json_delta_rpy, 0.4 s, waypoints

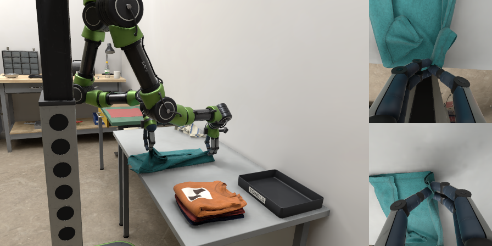R 570 -22 857, 0 5 -100, 1 -100 -5, 0, tips 0 -6 143, 12 8 145, -12 8 145. L 257 -5 907, 0 -5 -100, 1 -100 5, 0, tips 0 5 143, 12 -7 145, -12 -3 144. Base. Camera -106 -1180 1372, 40 88 -27, 92 -40 5

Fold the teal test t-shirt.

{"right": {"position": {"x": -0.6, "y": 32.6, "z": -14.9}, "rotation": {"roll": 0.2, "pitch": -0.1, "yaw": 0.0}, "thumb": {"thumb_x": 0.0, "thumb_y": 5.7, "thumb_z": -2.3}, "index": {"index_x": 0.0, "index_y": -5.0, "index_z": -2.0}, "middle": {"middle_x": 0.0, "middle_y": -6.2, "middle_z": -2.6}}, "left": {"position": {"x": -0.9, "y": 69.7, "z": -42.8}, "rotation": {"roll": 0.3, "pitch": 0.0, "yaw": 0.0}, "thumb": {"thumb_x": 0.0, "thumb_y": -7.0, "thumb_z": -3.0}, "index": {"index_x": 0.0, "index_y": 6.5, "index_z": -2.4}, "middle": {"middle_x": 0.0, "middle_y": 2.9, "middle_z": -2.0}}}
